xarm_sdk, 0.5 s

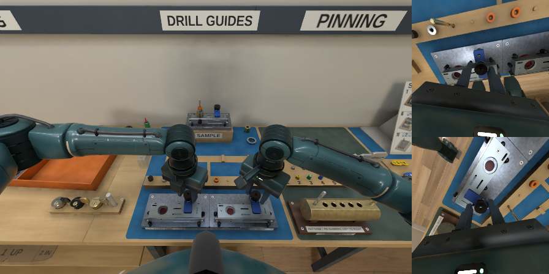R 375 -146 91, 0 0 -100, 66 75 0, 36. L 377 54 90, 0 0 -100, -40 -92 0, 36. Base. Head 0 41. Camera 113 0 546, 75 0 -66, 0 -100 0
right.set_servo_cartesian([375.4, -145.6, 90.7, 179.8, -0.1, 138.5])
right.set_gripper_position(276)
left.set_servo_cartesian([376.7, 54.4, 89.9, 179.9, 0.0, -23.4])
left.set_gripper_position(274)
base.move(0.0, 0.0, 0.0)
head.move(0.1, 41.4)

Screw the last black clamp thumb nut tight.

right.set_servo_cartesian([375.9, -146.2, 90.4, 179.8, -0.1, 207.4])
left.set_servo_cartesian([377.7, 53.4, 89.8, 179.9, 0.1, 46.0])
base.move(0.3, -0.2, 0.0)
head.move(-0.1, 41.2)
